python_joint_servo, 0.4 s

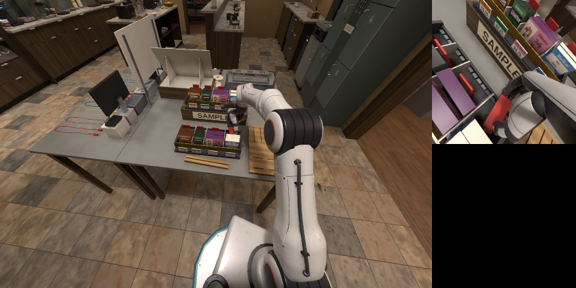R joints -29 42 73 -11 54 -23, 657 360 46, -26 -19 -95, 77 55 -32, 58, tips 21 26 177, 34 106 178, 9 106 178, -14 57 94, -30 56 85. Torso joints 447. Base. Camera 12 190 712, 58 26 -77, 41 -91 0
arm.servo_j([-0.503, 0.735, 1.277, -0.199, 0.949, -0.395])
arm.gripper.move(0.058)
arm.move_thumb(0.021, 0.026, 0.177)
arm.move_index(0.034, 0.106, 0.178)
arm.move_middle(0.009, 0.106, 0.178)
arm.move_ring(-0.014, 0.057, 0.094)
arm.move_little(-0.030, 0.056, 0.085)
torso.move(0.447)
base.move(0.000, 0.000, 0.000)

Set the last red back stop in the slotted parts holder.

arm.servo_j([-0.502, 0.722, 1.282, -0.204, 0.961, -0.399])
arm.move_thumb(0.022, 0.026, 0.176)
arm.move_ring(-0.014, 0.058, 0.094)
